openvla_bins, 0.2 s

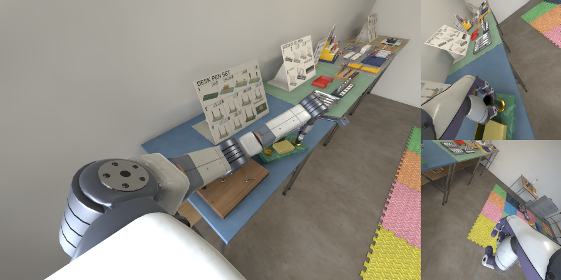R 515 283 197, -1 72 69, 77 -43 46, 11, tips 18 28 107, 18 66 108, 6 43 74, -10 40 66, -21 39 59. L 397 -17 749, 0 73 68, -51 58 -63, 14, tips 17 -35 123, 23 -63 125, 6 -64 125, -10 -40 58, -22 -41 53. Head 51 43. Camera 1352, 0 -73 -69

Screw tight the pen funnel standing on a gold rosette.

128 128 128 128 128 128 31 128 128 128 128 128 128 128 128 128 128 128 128 128 128 128 128 128 128 129 186 182 0 128 128 128 128 128 128 128 128 128 128 128 128 128 128 127 128 128
